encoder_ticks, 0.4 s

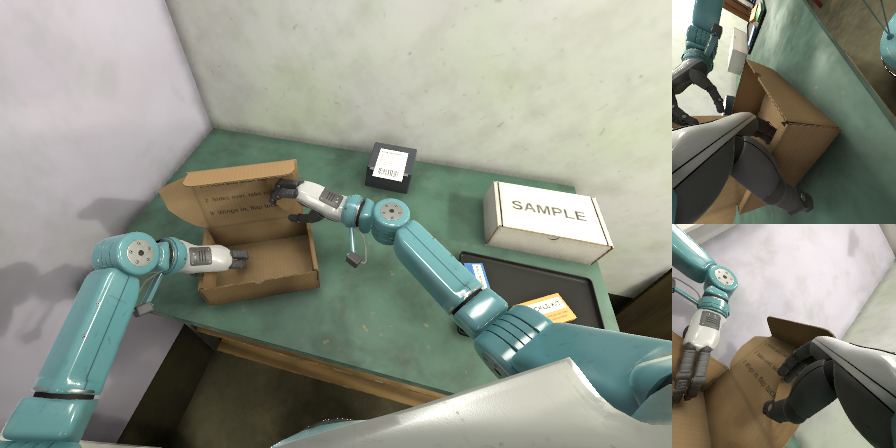R joints 22 11 -22 78 104 -34 -87, 545 -24 132, 47 63 -61, 37 49 79, 40, tips 15 19 125, 21 75 125, 4 73 125. L joints 24 15 -21 84 45 -67 -84, 511 144 24, 45 10 -89, -1 99 11, 81, tips 15 1 124, 19 -97 125, 4 -94 126. Torso joints 406. Base. Head -15 52. Camera 110 -19 616, 60 -16 -79, -26 -97 0
2296,2178,1793,2934,3230,1658,1061,40,15,19,125,21,75,125,4,73,125,2321,2217,1810,3006,2559,1282,1088,81,15,1,124,19,-97,125,4,-94,126,406,0,0,2048,1878,2639

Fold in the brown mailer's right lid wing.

2305,2174,1794,2919,3232,1656,1056,41,16,19,125,21,75,126,3,76,126,2321,2216,1806,2996,2549,1286,1086,79,15,0,125,21,-94,125,4,-94,126,406,0,0,2048,1879,2639
